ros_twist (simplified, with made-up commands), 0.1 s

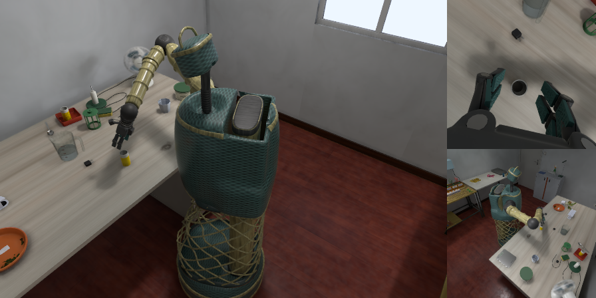R 580 -119 174, 42 -2 -91, -6 -100 -1, 72. Base. Camera -271 1165 1350, 16 -74 -65, -98 -21 0

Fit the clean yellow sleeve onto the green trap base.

twist: {linear: {x: -0.009, y: -0.014, z: -0.069}, angular: {x: 0.00, y: 0.00, z: 0.00}}
gripper: {position: 0.072}
cmd_vel: {linear: {x: 0.000, y: 0.000}, angular: {z: 0.00}}
